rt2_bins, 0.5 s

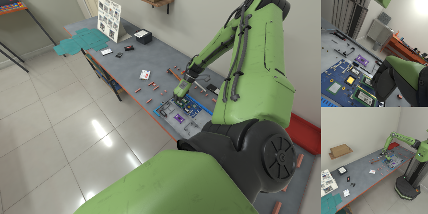R 368 -340 35, -2 4 -100, -21 98 4, 0, tips 21 44 80, 17 47 124, 6 44 75, -10 40 67. Base. Camera 107 -36 600, 44 -27 -86, -53 -85 0

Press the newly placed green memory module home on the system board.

0 128 131 121 127 128 128 255 128 128 128 128 128 128 128 128 128 128 128 128 128 128 128
